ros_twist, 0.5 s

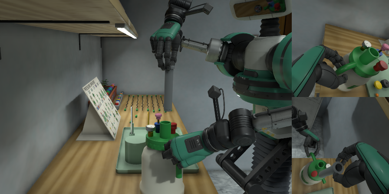R 412 75 407, -1 0 -100, 66 75 -1, 26, tips 15 25 124, 24 66 125, 6 66 125, -10 43 56, -22 42 51. L 411 195 180, -10 -81 -58, -99 -1 17, 21, tips 15 -29 124, 24 -65 126, 6 -65 126, -10 -40 66, -22 -39 59. Base. Camera 622 859 474, -17 -96 -20, -98 17 1

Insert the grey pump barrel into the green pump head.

right_twist: {linear: {x: 0.034, y: 0.065, z: -0.027}, angular: {x: 0.00, y: 0.00, z: 0.00}}
right_gripper: {position: 0.011}
right_thumb: {thumb_x: 0.000, thumb_y: 0.000, thumb_z: 0.000}
right_index: {index_x: 0.000, index_y: 0.000, index_z: 0.000}
right_middle: {middle_x: 0.000, middle_y: 0.000, middle_z: 0.000}
right_ring: {ring_x: 0.000, ring_y: 0.000, ring_z: 0.000}
right_little: {little_x: 0.000, little_y: 0.000, little_z: 0.000}
left_twist: {linear: {x: 0.000, y: 0.000, z: 0.000}, angular: {x: 0.00, y: 0.00, z: 0.00}}
left_gripper: {position: 0.020}
left_thumb: {thumb_x: 0.000, thumb_y: 0.000, thumb_z: 0.000}
left_index: {index_x: 0.000, index_y: 0.000, index_z: 0.000}
left_middle: {middle_x: 0.000, middle_y: 0.000, middle_z: 0.000}
left_ring: {ring_x: 0.000, ring_y: 0.000, ring_z: 0.000}
left_little: {little_x: 0.000, little_y: 0.000, little_z: 0.000}
cmd_vel: {linear: {x: 0.000, y: 0.000}, angular: {z: 0.000}}
